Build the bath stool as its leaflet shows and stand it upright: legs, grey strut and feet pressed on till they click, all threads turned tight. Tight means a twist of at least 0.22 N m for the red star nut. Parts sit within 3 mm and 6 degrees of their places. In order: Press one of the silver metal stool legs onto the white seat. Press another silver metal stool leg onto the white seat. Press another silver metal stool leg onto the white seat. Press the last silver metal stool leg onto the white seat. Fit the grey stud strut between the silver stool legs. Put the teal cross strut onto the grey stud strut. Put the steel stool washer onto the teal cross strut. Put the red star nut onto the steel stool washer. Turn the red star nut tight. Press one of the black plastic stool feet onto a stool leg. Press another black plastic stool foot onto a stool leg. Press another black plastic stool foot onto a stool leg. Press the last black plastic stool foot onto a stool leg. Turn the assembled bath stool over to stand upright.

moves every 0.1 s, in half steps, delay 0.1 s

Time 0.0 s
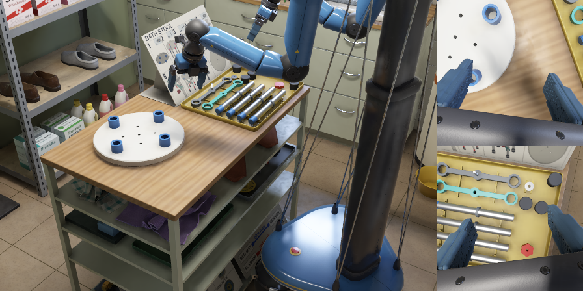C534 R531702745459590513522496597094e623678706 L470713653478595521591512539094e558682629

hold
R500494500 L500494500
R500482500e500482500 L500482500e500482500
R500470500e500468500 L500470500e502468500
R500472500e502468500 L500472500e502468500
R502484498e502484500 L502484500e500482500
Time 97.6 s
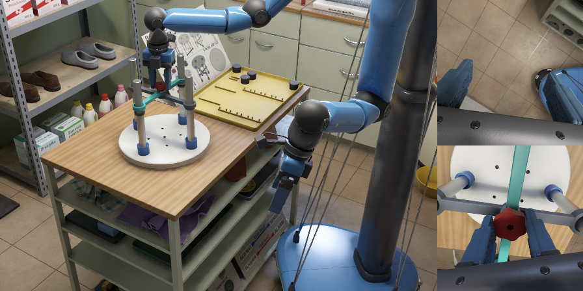C534 R451707642500600500594500467040e530648657 L533707498470595493516512598094e601677559

R500500500498610498500
R500500500498610500500
R500500500498610498500
R500500502498612498500
R500500502498612500500
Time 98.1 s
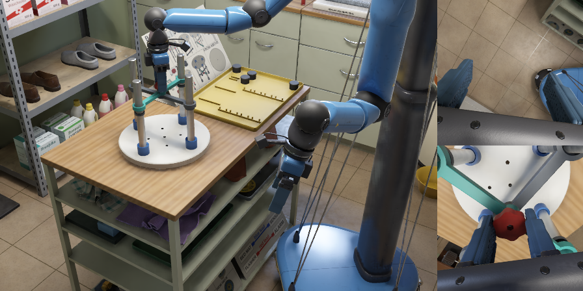C534 R451707642500600500518500402040e530648657 L533707498470595493516512598094e601677559

R500500502498610500500
R500500502498610500500
R500500502498610500500
R500500502498610500500
R500500502498610500500
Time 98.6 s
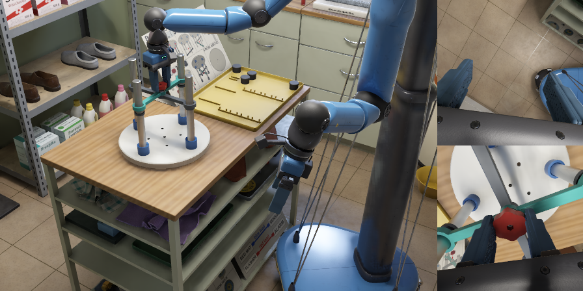C534 R451707642500600500423501436040e530648657 L533707498470595493516512598094e601677559

R500500502498610500500
R502500502498610500500
R502500502498610500500
R502500502500610500500
R502500502500598500500
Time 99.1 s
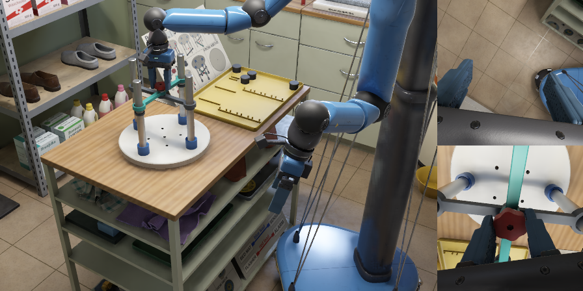C534 R451707642500600500406500535040e530648657 L533707498470595493516512598094e601677559

R502500502500578500500
R502500502500546500500
hold
hold
hold
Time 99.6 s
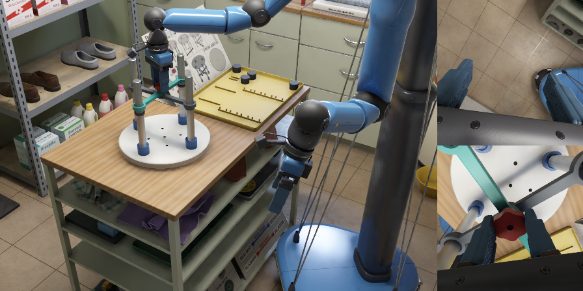C534 R451707642500600500441500581040e530648657 L533707498470595493516512598094e601677559

R502500502500498500512
hold
hold
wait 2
R500498500
R500498500500482500500
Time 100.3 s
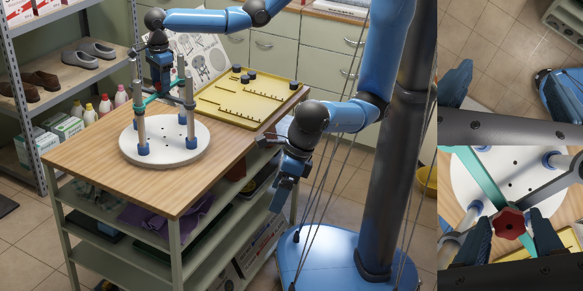C534 R451707642500600500441500581052e530648658 L533707498470595493516512598094e601677559

R500498500500452500500
R500500500500422500500
R500500500500402502500
R500498500500394502500
R502498500500390500500
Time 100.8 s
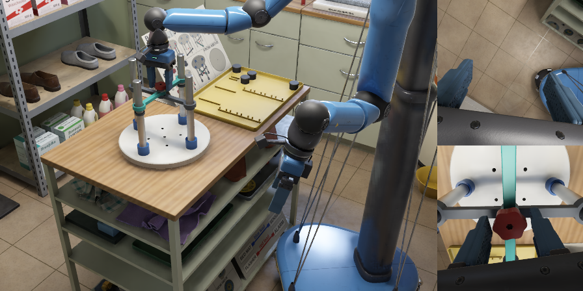C534 R451707642500600500404500529052e530648658 L533707498470595493516512598094e601677559

R500498500500390500500
R500500500500390500500
R500500500500390500500
R500500500500390500500
R500500500500390500500
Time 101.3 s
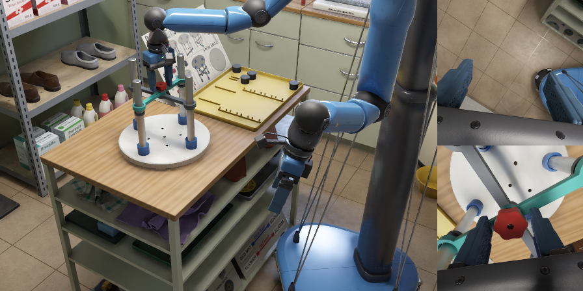C534 R451707642500600500427500431052e530648658 L533707498470595493516512598094e601677559

R502500500500390500500
R502498500500390502500
R500500500500390502500
R500500500500390500500
R500498500500390500500
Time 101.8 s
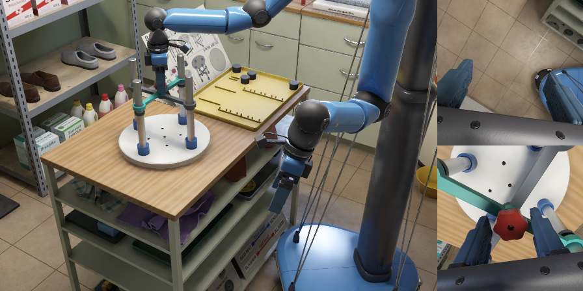C534 R451707642500600500524500403052e530648658 L533707498470595493516512598094e601677559

R500500500500390500500
R500500500500390502500
R500498500500390502500
R502500500502388500500
R502500500502390500500
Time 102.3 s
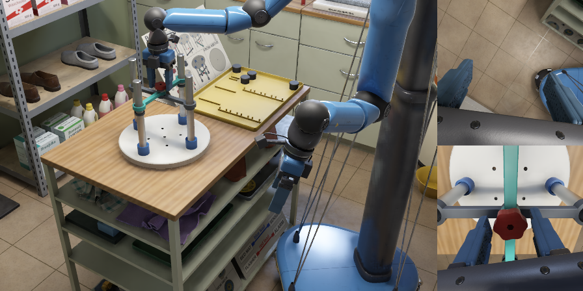C534 R451707642500600499596500473052e530648658 L533707498470595493516512598094e601677559

R500500500500390502500
R500498500500390502500
R500498500500390500500
R500500500500398500500
R500500500500410500500
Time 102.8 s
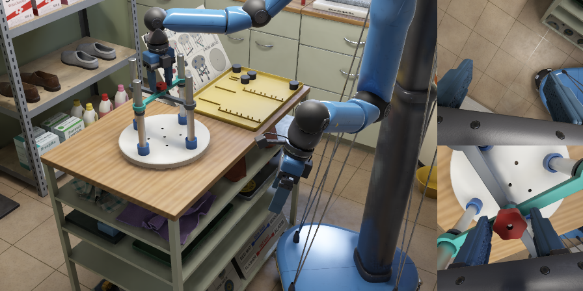C534 R451707642500600500571500570052e530648657 L533707498470595493516512598094e601677559

R502500500500438500460
R500498500500472500460
R500500500500494500460
hold
hold
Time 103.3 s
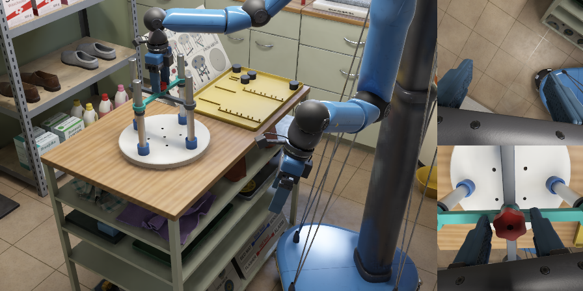C534 R451707642501600500540500591048e529647657 L533707498470595493516512598094e601677559

R502498500500500500460
hold
hold
hold
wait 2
R500498500500532500500
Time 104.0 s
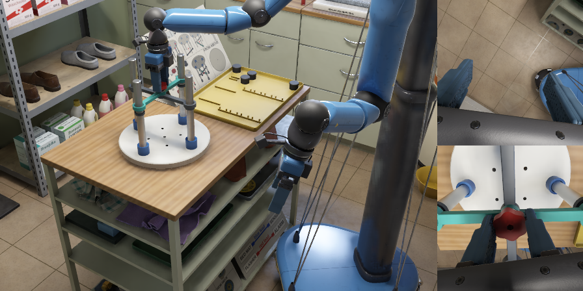C534 R451707642500600500540500591040e530648657 L533707498470595493516512598094e601677559

R502498500500568500500
R502498500500590500500
R502498500500604500500
R502498500500610500500
R500498500500610500500
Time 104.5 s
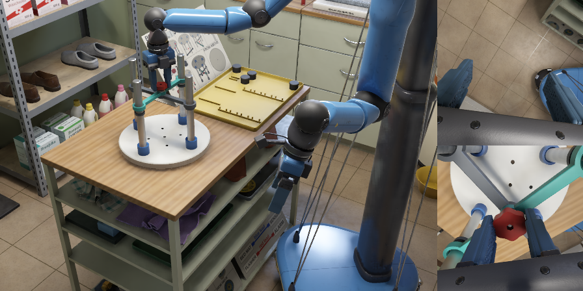C534 R451707642500600500592500539040e530648658 L533707498470595493516512598094e601677559

R500498500500610500500
R500498500500610498500
R500498500498610498500
R502498500500610500500
R502498500500610498500
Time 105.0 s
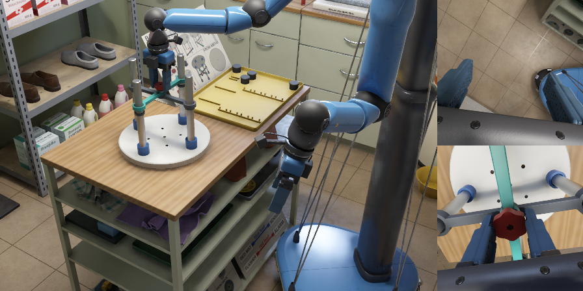C534 R451707642500600500579500439040e530648657 L533707498470595493516512598094e601677559

R502498500498610498500
R502498500498610500500
R502498500498610500500
R500498500498610498500
R500498500498610500500
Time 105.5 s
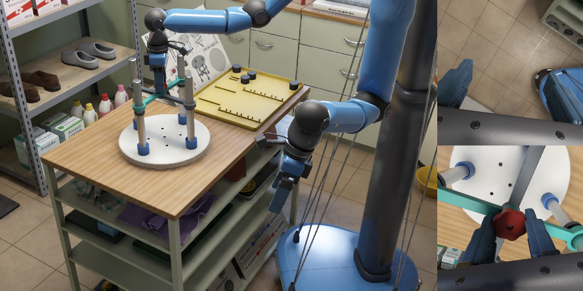C534 R451707642500600500487500401040e530648657 L533707498470595493516512598094e601677559

R500498500498610500500
R502498502498612500500
R502498500498612500500
R500498500498610500500
R500498500498610500500
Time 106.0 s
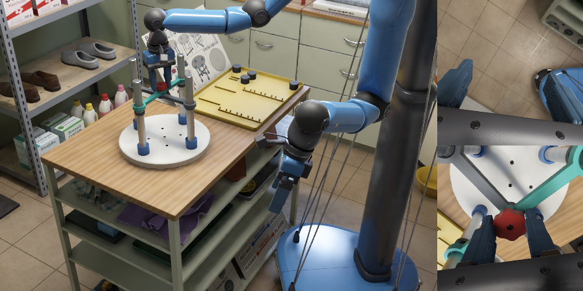C534 R451707642500600500407500463040e530648657 L533707498470595493516512598094e601677559

R500498500498610500500
R500498500498610500500
R500498500498608500500
R500498500498596500500
R500498500500578500500
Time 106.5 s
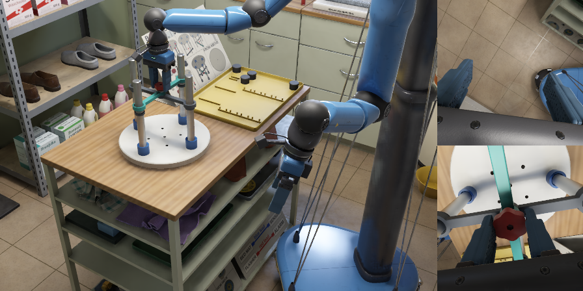C534 R451707642500600500421500561040e530648657 L533707498470595493516512598094e601677559

R500498500500546500500
hold
hold
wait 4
R502496500
hold
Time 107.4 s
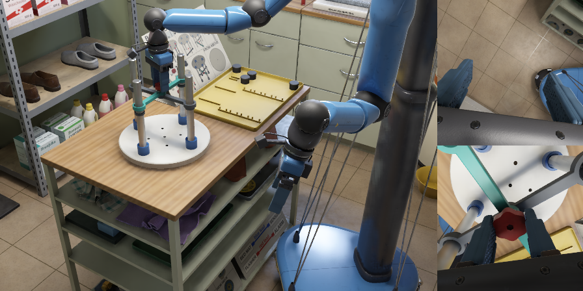C534 R451707642500600500441500581040e530648657 L533707498470595493516512598094e601677559

hold
hold
R500496500498500500512
hold
hold
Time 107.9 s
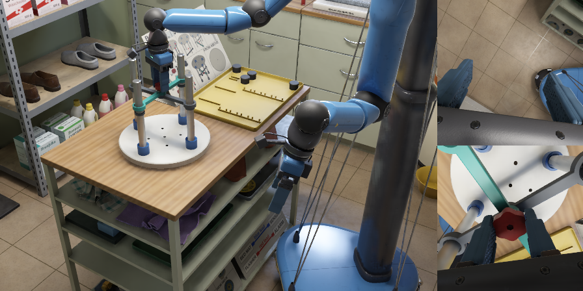C534 R451707642500600500441500581040e530648657 L533707498470595493516512598094e601677559

hold
hold
R502500502500500500500
R502502500500494500500
R502502500500468500500
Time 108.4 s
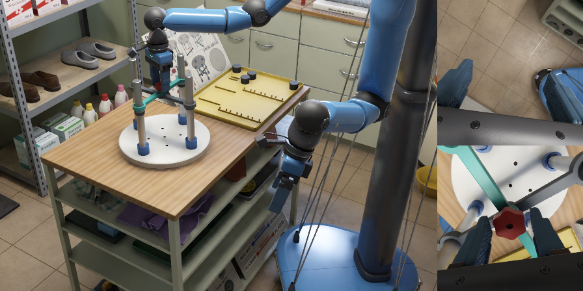C534 R451707642500600500440500580052e530648658 L533707498470595493516512598094e601677559

R502500500500436500500
R500498500500412500500
R500500500500398502500
R500500500500390502500
R502500500500390500500
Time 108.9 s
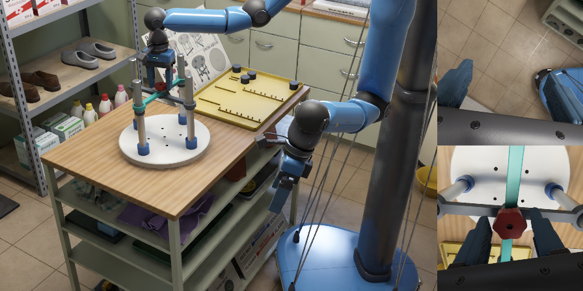C534 R451707642500600499402500519052e530648658 L533707498470595493516512598094e601677559

R500498500500390500500
R500498500500390500500
R500500500500390502500
R502500500500390502500
R502500500500390500500
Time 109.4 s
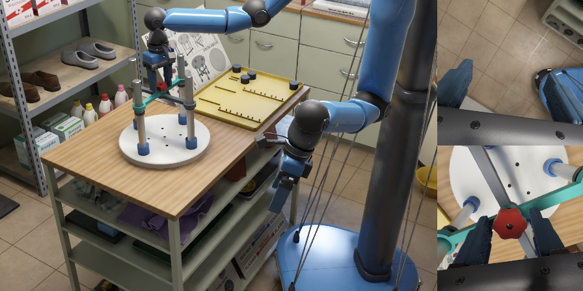C534 R451707642500600499435499424052e530648658 L533707498470595493516512598094e601677559

R500498500500390500500
R500498500500390502500
R500500502500390502500
R500500502502390500500
R500498500502390500500
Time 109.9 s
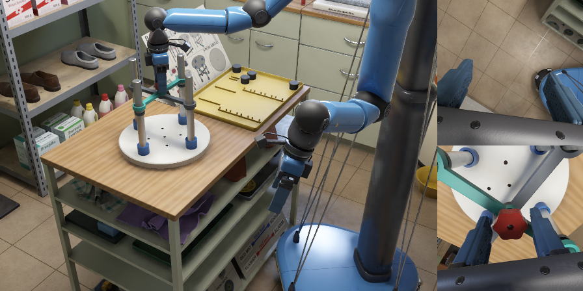C534 R451707642500600499534499406052e530648658 L533707498470595493516512598094e601677559

R502500498500390500500
R502500500500390500500
R500500500500390502500
R500498500500390502500
R500500500500390500500
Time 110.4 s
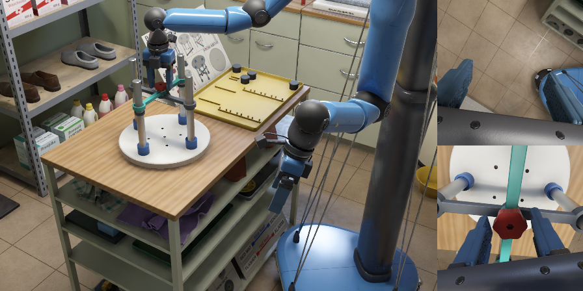C534 R451707642500600500599500484052e530648658 L533707498470595493516512598094e601677559

R500500500500390500500
R500498500500390502500
R500498500500392502500
R502500500500404500500
R502500500500422500460
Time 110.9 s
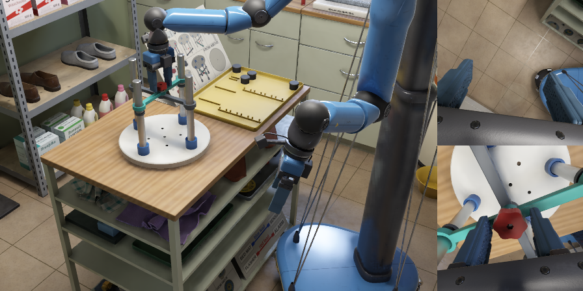C534 R451707642500600499565500576052e530648658 L533707498470595493516512598094e601677559

R500500500500454500460
R500500500500484500460
hold
R500498500500500502460
R500498500500502500490
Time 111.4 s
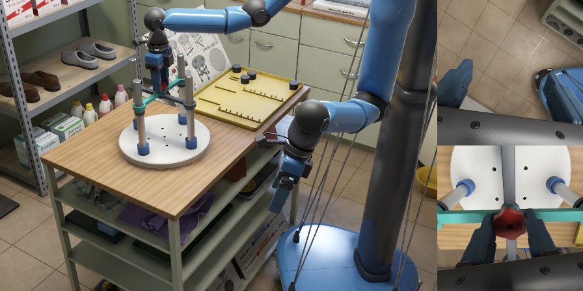C534 R451707642501600500540500592040e530648658 L533707498470595493516512598094e601677559

R500498500500502500490
R500498500500500502490
hold
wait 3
R500498500500532500500
R500498500500568500500
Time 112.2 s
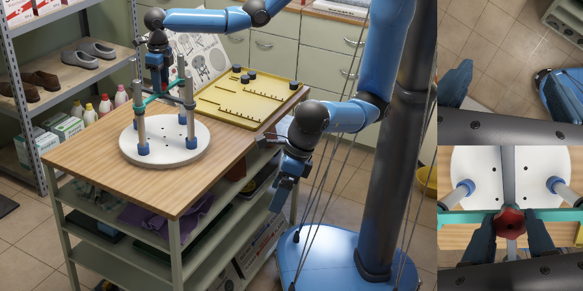C534 R451707642501600500543500590040e530648658 L533707498470595493516512598094e601677559

R500498500500590500500
R500498500500604500500
R500498500500610500500
R500498500500610498500
R500498500500610498500
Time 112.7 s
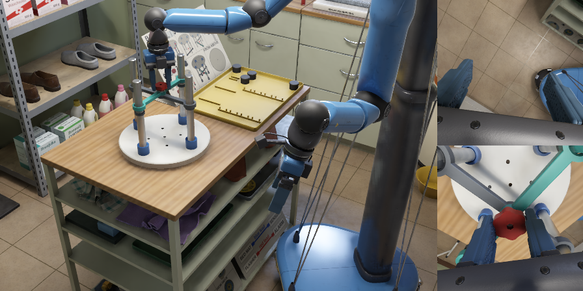C534 R451707642500600500598500519040e530648658 L533707498470595493516512598094e601677559

R502498500500610498500
R502498500500610498500
R502498500500610498500
R502498500498610498500
R502498500498610498500
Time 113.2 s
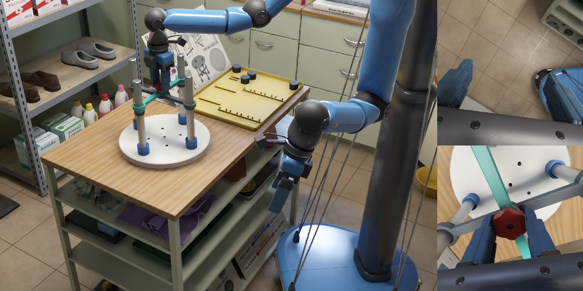C534 R451707642500600500565500424040e530648657 L533707498470595493516512598094e601677559

R502498500498610498500
R502498500498612498500
R502498500498610498500
R502498500498610500500
R502498500498610500500
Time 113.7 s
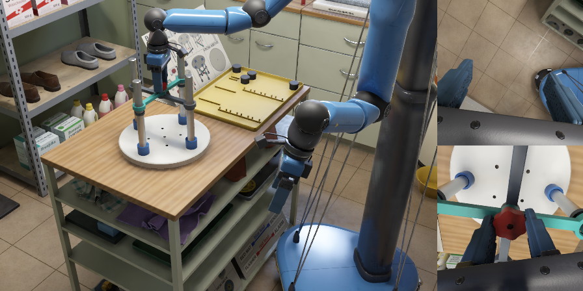C534 R451707642500600501466501406040e530648657 L533707498470595493516512598094e601677559

R502498500496610500500
R502498500496610500500
R502498500498610500500
R502498500498610500500
R500498500498610500500
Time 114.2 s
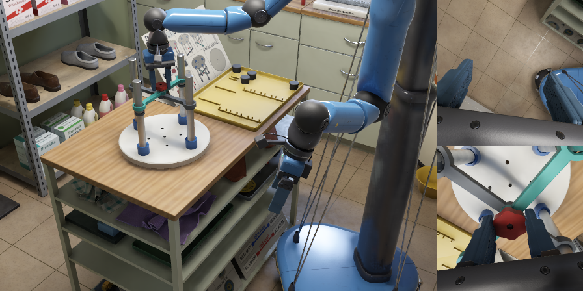C534 R451707642501600500401501483040e530648657 L533707498470595493516512598094e601677559

R500498500500612500500
R500498500500608500500
R500498500500596500500
R500498500500578500500
R500498500500546500500
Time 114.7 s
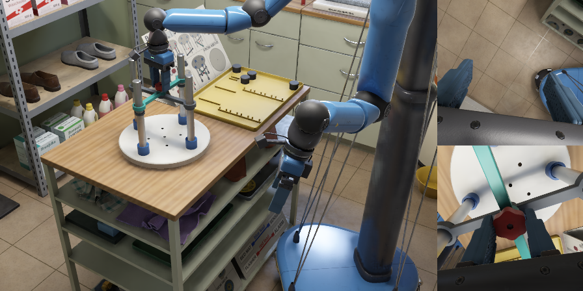C534 R451707642501600500431500572040e529648657 L533707498470595493516512598094e601677559

hold
hold
hold
R500498500500500500512
hold
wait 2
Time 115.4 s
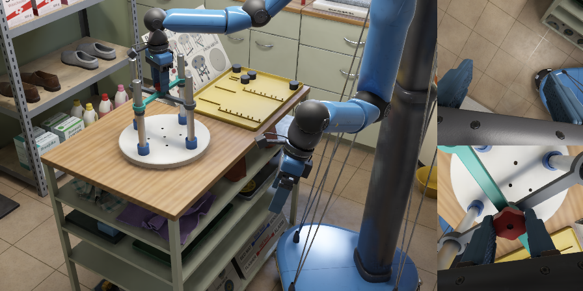C534 R451707642500600500441500581040e530648657 L533707498470595493516512598094e601677559

hold
hold
R502500500500482500500
R502500500500452500500
R502500500500424500500
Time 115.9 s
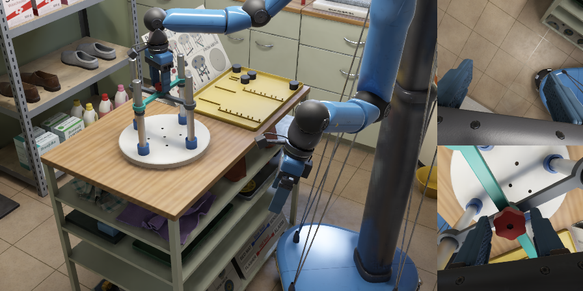C534 R451707642500600500432500574052e530648657 L533707498470595493516512598094e601677559

R500500500500402502500
R500500500500392502500
R502500500500390500500
R500500500500390500500
R500498500500390500500
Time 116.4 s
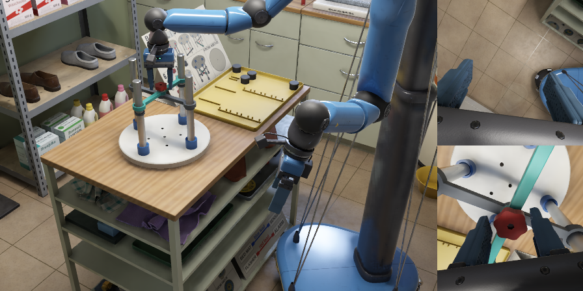C534 R451707642500600500401500487052e530648657 L533707498470595493516512598094e601677559

R500498500500390500500
R500500500500390500500
R500500502500390500500
R500500502500390502500
R502498500500390502500
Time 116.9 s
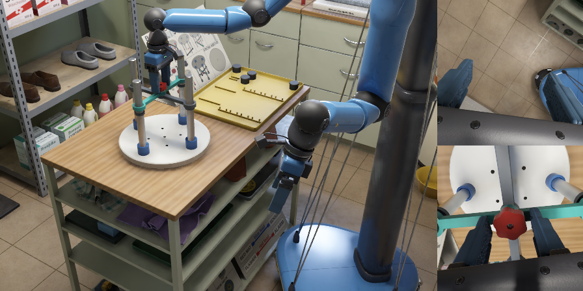C534 R451707642500600500462500407052e530648658 L533707498470595493516512598094e601677559

R502500500500390500500
R500500500500390500500
R500498500500390500500
R500498500500390502500
R500500500500390502500
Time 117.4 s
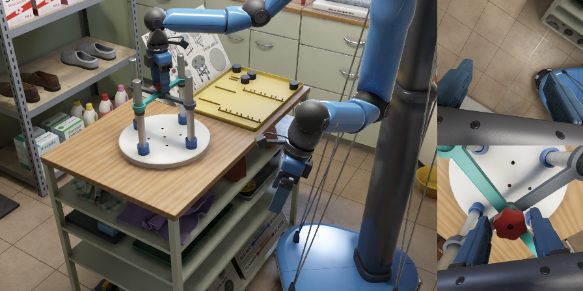C534 R451707642500600499562499422052e530648658 L533707498470595493516512598094e601677559

R502500500502390500500
R500498500502390500500
R500500500500390502500
R500500500500390502500
R502500500500390500500
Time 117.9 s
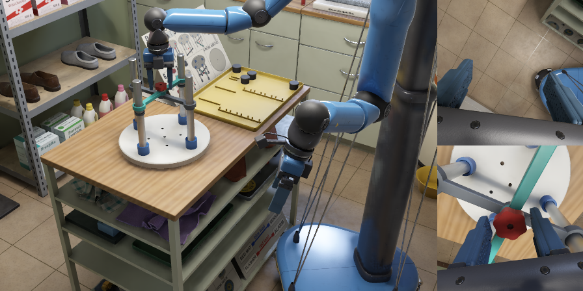C534 R451707642500600500599500515052e530648658 L533707498470595493516512598094e601677559

R500498500500390500500
R500500500500398500500
R500500500500410502500
R500498500500438502460
R502498500500472500460
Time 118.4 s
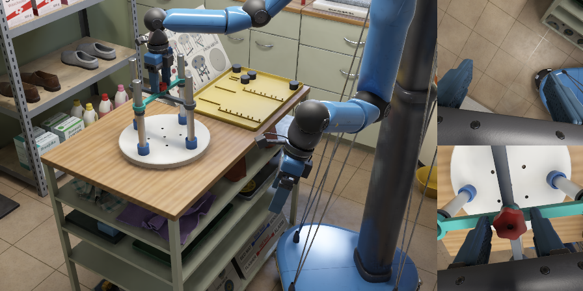C534 R451707642500600500546500589052e530648658 L533707498470595493516512598094e601677559

R502500500500494500460
R500500500
R500500500500500500460
R500500500500500500490
R500500500500500500490
R500500500500500500490
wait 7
R500502500
hold
hold
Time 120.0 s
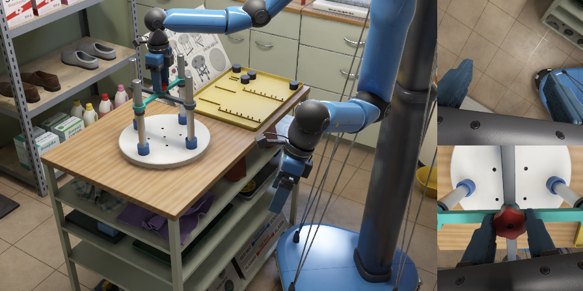C534 R451707642500600500540500592040e530648658 L533707498470595493516512598094e601677559

R500502500500534500500
R500502500500570500500
R500502500500594500500
R500502500500608498500
R500502502500614498500
